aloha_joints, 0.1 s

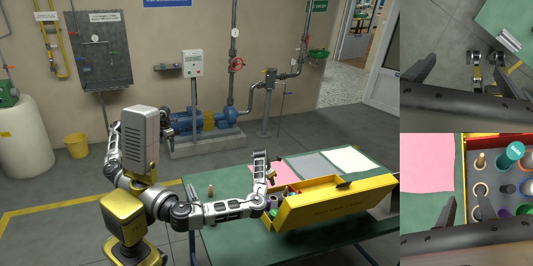R joints 88 42 -76 72 -114 87 52, 616 -326 131, 37 -17 -92, -41 -91 0, 40. L joints 114 51 -83 104 -68 110 47, 390 221 252, 0 0 -100, -21 -98 0, 110. Torso joints 366. Base. Camera -441 -740 1037, 66 57 -49, 64 -77 -2
[1.994, 0.885, -1.457, 1.821, -1.179, 1.919, 0.813, 1.00, 1.534, 0.741, -1.321, 1.255, -1.997, 1.520, 0.901, 0.36, 0.366, 0.000, 0.000, 0.000]

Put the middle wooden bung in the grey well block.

[1.995, 0.885, -1.457, 1.822, -1.179, 1.919, 0.814, 1.00, 1.527, 0.746, -1.313, 1.396, -1.971, 1.585, 0.992, 0.36, 0.366, 0.000, 0.000, 0.000]
